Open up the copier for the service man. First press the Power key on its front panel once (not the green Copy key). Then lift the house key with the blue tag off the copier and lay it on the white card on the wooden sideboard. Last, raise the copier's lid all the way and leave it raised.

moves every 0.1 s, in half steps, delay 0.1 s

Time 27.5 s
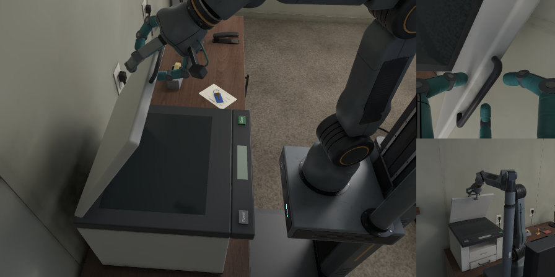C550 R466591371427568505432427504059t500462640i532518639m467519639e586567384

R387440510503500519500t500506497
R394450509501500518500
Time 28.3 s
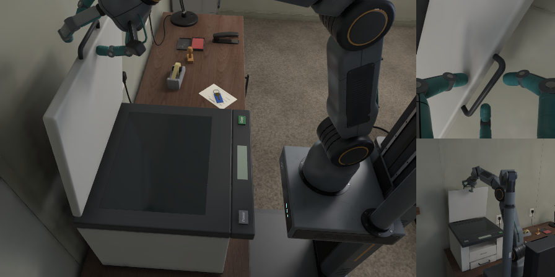C550 R444580372420560505441420504059t500462639i532518639m467519639e567571381

hold
hold
R511498500t500496508i510506508m490506508
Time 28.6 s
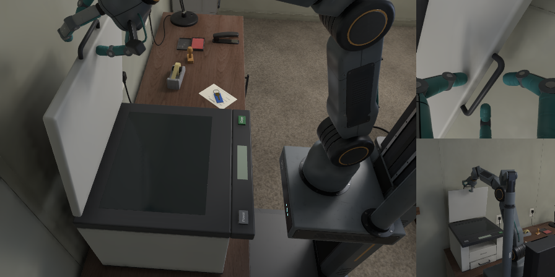C550 R444580372420559505441420504059t500462639i532518639m467519639e566571381

R532492501t500482509i518511507m480512507
R566486498500500500500t500462507i529517506m474515506
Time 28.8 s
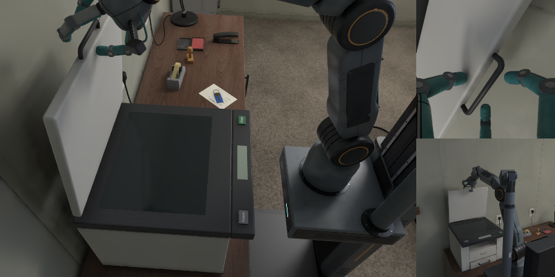C550 R445579372420559505441419504078t500456646i541524645m458524646e568571381

R598480494500500496500t500457499i526515502m475514502
R628482492498500488500t500474498i519511500m482511500
